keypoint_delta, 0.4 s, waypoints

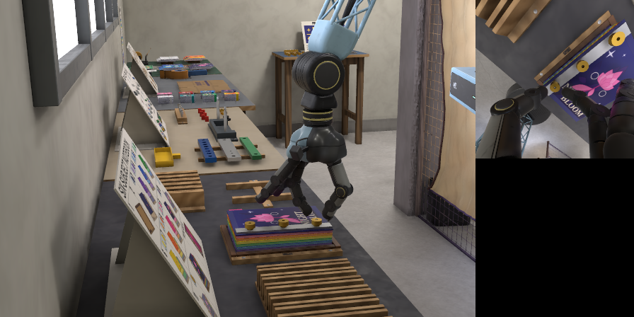R 154 431 1216, 0 100 0, -81 0 59, 25, tips 0 -25 175, 30 120 161, 0 23 177, -30 119 162. Camera 526, -1 26 97, 100 2 0

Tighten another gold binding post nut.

R482491498515499541489500457t500496501i500505496m500503500r500504496
